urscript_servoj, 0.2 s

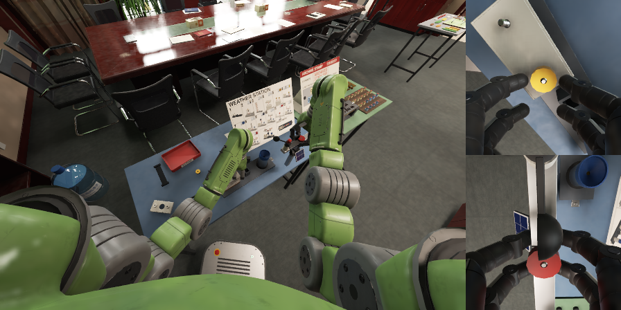R joints 6 12 82 19 119 149 75, 575 -246 273, 0 0 -100, 78 63 0, 16, tips 18 -16 145, 18 17 145, -18 17 145, -18 -16 145. L joints -25 -5 51 64 124 142 -27, 473 18 118, 0 0 -100, 100 7 0, 31, tips 18 23 146, 18 -23 146, -18 -23 146, -18 23 147. Torso joints 752. Base. Camera 106 6 808, 56 6 -83, 10 -99 0
servoj([0.0980, 0.2024, 1.4307, 0.3398, 2.0833, 2.5959, 1.3017]) # right
rq_move(222) # right
set_thumb([0.018, -0.016, 0.145]) # right
set_index([0.018, 0.017, 0.145]) # right
set_middle([-0.018, 0.017, 0.145]) # right
set_ring([-0.018, -0.016, 0.145]) # right
servoj([-0.4308, -0.0899, 0.8901, 1.1209, 2.1703, 2.4815, -0.4701]) # left
rq_move(193) # left
set_thumb([0.018, 0.023, 0.146]) # left
set_index([0.018, -0.023, 0.146]) # left
set_middle([-0.018, -0.023, 0.146]) # left
set_ring([-0.018, 0.023, 0.147]) # left
set_torso([0.752])
set_base([0.000, 0.000, 0.0000])

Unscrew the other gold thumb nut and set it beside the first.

servoj([0.0975, 0.2027, 1.4345, 0.3375, 2.0810, 2.5983, 1.3000]) # right
rq_move(251) # right
set_thumb([0.018, 0.022, 0.122]) # right
set_index([0.019, -0.037, 0.097]) # right
set_middle([-0.018, -0.036, 0.100]) # right
set_ring([-0.018, 0.035, 0.104]) # right
servoj([-0.4369, -0.1754, 1.0057, 1.0703, 2.1992, 2.4414, -0.9750]) # left
set_index([0.018, -0.024, 0.146]) # left
set_middle([-0.018, -0.023, 0.147]) # left
